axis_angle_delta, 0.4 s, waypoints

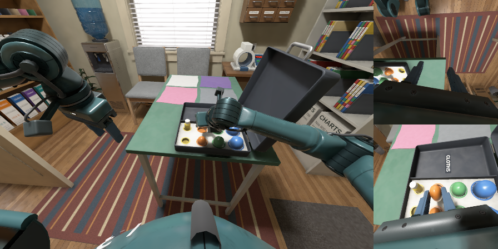R 523 -29 91, 68 17 -71, 22 -97 -2, 28. L 344 252 168, 17 -4 -98, 26 97 1, 60. Base. Head 6 40. Camera 114 8 419, 76 7 -65, 10 -100 0

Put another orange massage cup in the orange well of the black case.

right position: 2.7 0.3 -2.6; rotation: 0.00 0.01 -1.00 5.6; gripper: 2.6
left position: 0.0 0.0 0.0
base: 0.0 0.0 0.0
